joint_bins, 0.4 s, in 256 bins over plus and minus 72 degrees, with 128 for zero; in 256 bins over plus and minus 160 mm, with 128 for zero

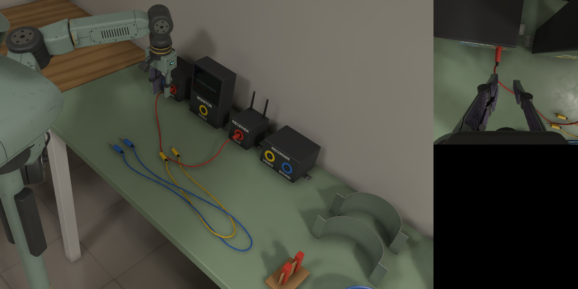R joints -44 101 79 92 82 96 140, 776 -38 81, 9 -1 -100, -18 -98 0, 30. Torso joints 580. Base. Camera -264 -653 915, 71 27 -65, 45 -89 12

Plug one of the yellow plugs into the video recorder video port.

130 133 129 146 123 126 67 63 128 128 128 128
